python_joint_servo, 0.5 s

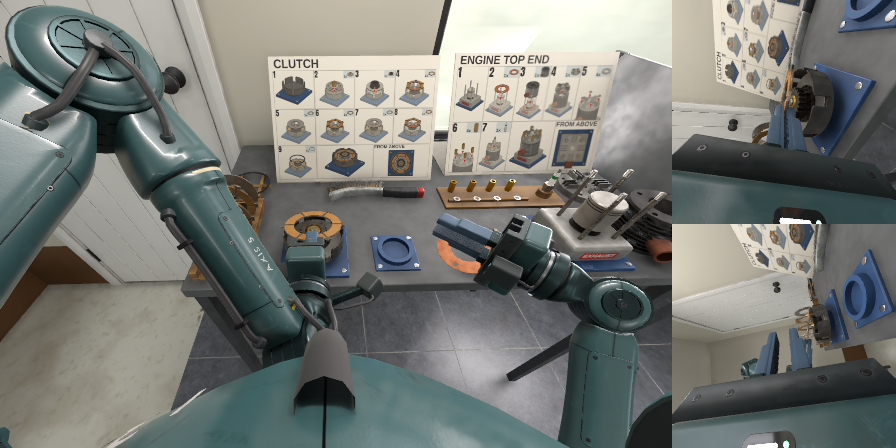R joints -10 5 24 134 87 -71 39, 390 -182 136, 64 77 1, 0 1 -100, 16. L joints 107 -4 -132 132 28 -110 58, 403 29 95, 97 -1 -26, -26 0 -97, 3. Torso joints 325. Base. Camera 110 -2 434, 70 -2 -72, -3 -100 0
right.servo_j([-0.174, 0.085, 0.423, 2.332, 1.521, -1.246, 0.672])
right.gripper.move(0.016)
left.servo_j([1.869, -0.076, -2.302, 2.312, 0.482, -1.916, 1.014])
left.gripper.move(0.003)
torso.move(0.325)
base.move(0.000, 0.000, 0.000)

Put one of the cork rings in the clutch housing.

right.servo_j([-0.173, 0.086, 0.424, 2.333, 1.521, -1.247, 0.675])
left.servo_j([1.833, -0.107, -2.351, 2.279, 0.460, -1.916, 1.049])
left.gripper.move(0.000)
